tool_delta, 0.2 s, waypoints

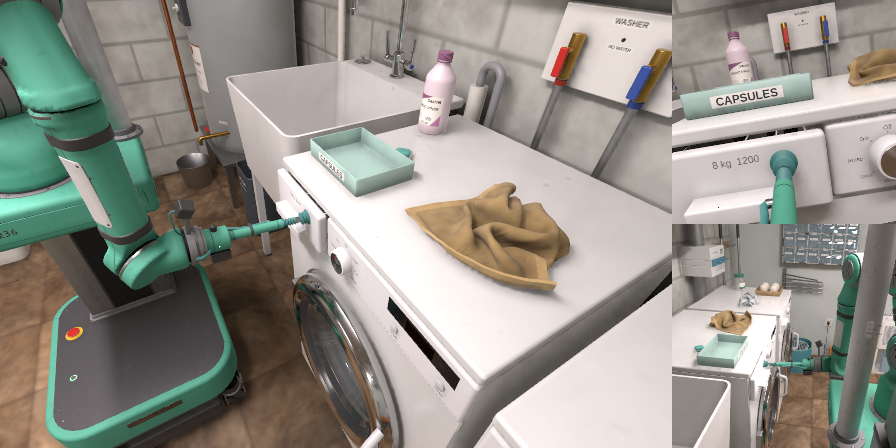R -55 444 566, 86 10 49, 50 0 -87, 0. Camera 1237, 1 63 78, 100 -1 0

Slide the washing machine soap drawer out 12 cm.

R493496433501499499500
